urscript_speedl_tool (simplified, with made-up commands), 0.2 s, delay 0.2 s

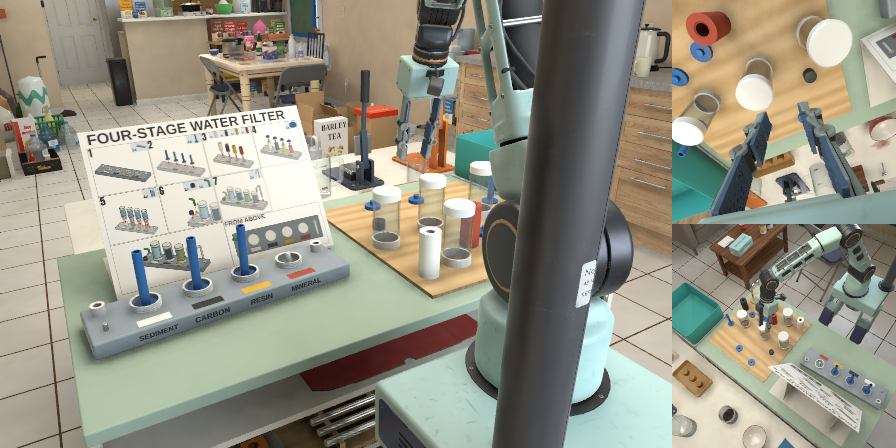R 151 296 1067, -8 97 24, -96 -1 -29, 40. Base. Camera 483, -1 39 92, 100 2 0

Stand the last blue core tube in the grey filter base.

speedl(in_tool([-0.091, -0.216, 0.038, 0.07, 0.03, 0.36]), a=5)
rq_move(180)
set_base([0.000, 0.000, 0.00])
